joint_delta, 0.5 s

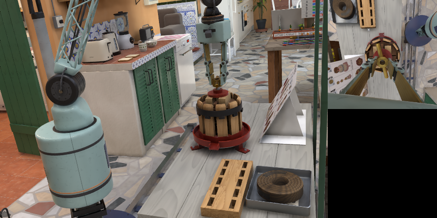R joints 20 22 112 0 46 -60, 641 -226 306, 0 0 -100, -63 77 0, 38. Torso joints 42. Base. Camera 13 -1497 690, 27 91 -33, 94 -32 -13

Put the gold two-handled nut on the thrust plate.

R501500503499496963489 B500500500
